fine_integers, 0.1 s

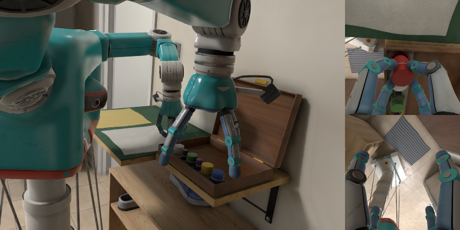R 342 -332 240, -1 -1 -100, -90 -43 1, 126, tips 0 -73 123, 72 0 123, 0 72 123, -72 0 123. L 362 163 82, 9 8 -99, 24 97 10, 28, tips 0 20 123, 21 0 123, 0 -22 123, -21 0 123. Base. Camera 226 -760 427, 14 95 -29, 99 -12 8
34237,-33201,23960,26525,-16652,-40,12610,0,-7255,12322,7238,0,12328,0,7237,12328,-7239,0,12328,36157,16320,8202,3797,30331,1338,2841,0,1967,12333,2068,0,12333,0,-2214,12301,-2123,0,12282,0,0,0

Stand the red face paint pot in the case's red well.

34226,-33199,23958,26525,-16650,-42,12610,0,-7253,12323,7235,0,12329,0,7235,12329,-7235,0,12329,36198,16296,7865,3797,30328,1339,1345,0,841,11865,441,0,11658,0,-679,11631,-608,0,11642,1,2,2
